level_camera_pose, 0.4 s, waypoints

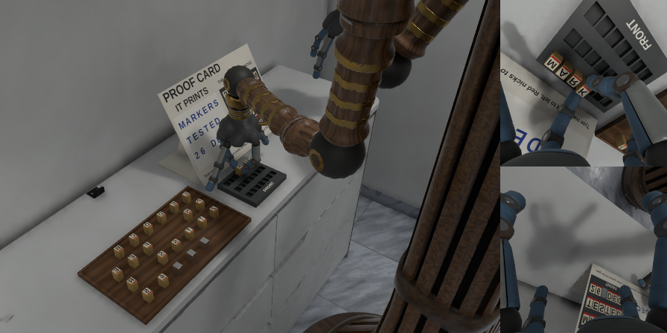R 297 705 1438, 0 100 0, -74 0 -67, 195, tips 0 -110 179, 109 0 179, 0 109 179, -109 0 179. L -25 883 1118, 0 100 0, 81 0 -59, 17, tips 0 18 179, 137 0 165, 0 -18 180, -138 0 165. Camera 1826, 0 62 78, 100 -1 0
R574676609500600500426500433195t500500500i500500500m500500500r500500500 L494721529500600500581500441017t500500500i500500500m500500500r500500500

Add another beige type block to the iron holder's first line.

L494723529500600500581500441017t500501500m500499500r499500500
